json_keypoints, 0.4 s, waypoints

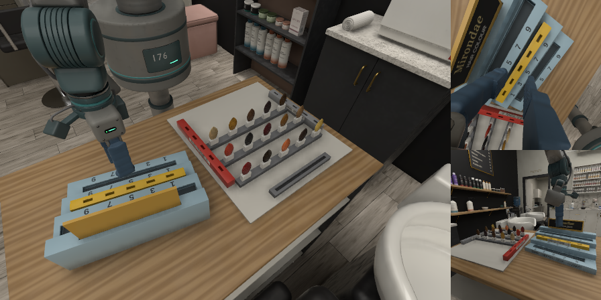R 568 -309 160, 0 -7 -100, -100 -3 0, 35. Base. Camera 954 -311 551, -52 40 -76, 59 80 2
{"arm": {"points": [568.3, -300.6, 279.6, 595.7, -307.7, 159.7, 540.4, -309.5, 160.0]}, "base": [0.0, 0.0, 0.000]}

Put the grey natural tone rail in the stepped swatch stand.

{"arm": {"points": [595.6, -157.6, 283.6, 622.3, -151.4, 163.5, 571.6, -173.8, 163.9]}}
